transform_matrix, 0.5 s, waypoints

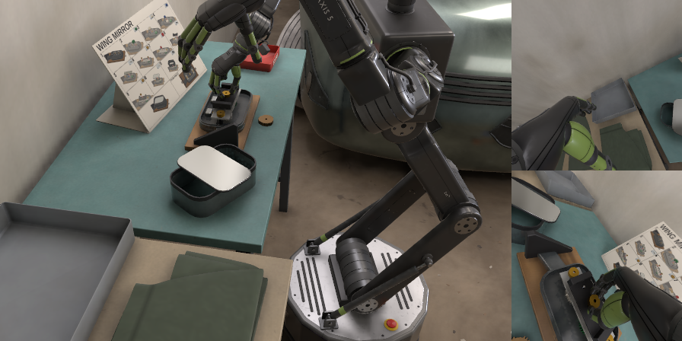R 434 -232 916, 0 0 -100, 96 29 0, 17, tips 15 32 124, 24 64 125, 6 64 125, -10 40 63, -21 39 57. L 459 381 1353, 0 0 -100, -100 0 0, 96, tips 15 12 123, 21 -106 124, 4 -106 125, -13 -107 122, -28 -104 102. Base. Camera 480 1217 1791, -7 -77 -63, -100 9 1
right matrix: -0.285 0.958 0.000 0.434 0.958 0.285 -0.003 -0.232 -0.003 0.000 -1.000 0.916; gripper: 0.017; thumb: 0.015 0.032 0.124; index: 0.024 0.064 0.125; middle: 0.006 0.064 0.125; ring: -0.010 0.040 0.063; little: -0.021 0.039 0.057
left matrix: 0.000 -1.000 -0.002 0.459 -1.000 0.000 -0.001 0.381 0.001 0.002 -1.000 1.353; gripper: 0.096; thumb: 0.015 0.012 0.123; index: 0.021 -0.106 0.124; middle: 0.004 -0.106 0.125; ring: -0.013 -0.107 0.122; little: -0.028 -0.104 0.102
base: 0.000 0.000 0.000

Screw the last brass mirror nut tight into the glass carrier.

right matrix: 0.594 0.805 -0.007 0.436 0.805 -0.594 -0.006 -0.231 -0.009 -0.002 -1.000 0.917; gripper: 0.003; thumb: 0.016 0.052 0.117; index: 0.022 0.056 0.122; middle: 0.006 0.055 0.122; ring: -0.010 0.041 0.058; little: -0.021 0.040 0.053
left matrix: 0.000 -1.000 -0.001 0.459 -1.000 0.000 -0.001 0.382 0.001 0.001 -1.000 1.353
base: 0.000 0.000 -0.001
